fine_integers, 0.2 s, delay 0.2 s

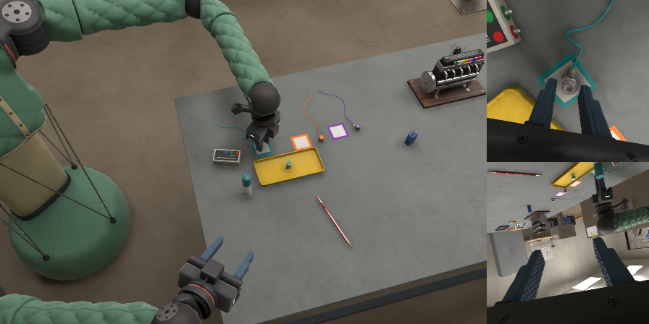R 1004 67 277, -14 91 -40, -99 -15 0, 60. L 795 463 23, -1 0 -100, -2 100 0, 27. Camera 1230 -155 1108, -34 41 -84, 80 60 -3
100372,6711,27715,-16411,14050,10733,5974,79541,46320,2258,270,-31321,28,2702

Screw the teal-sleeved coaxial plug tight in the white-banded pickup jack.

100371,6718,27721,-16408,14042,10739,5973,79573,46429,4407,274,-31328,29,2702
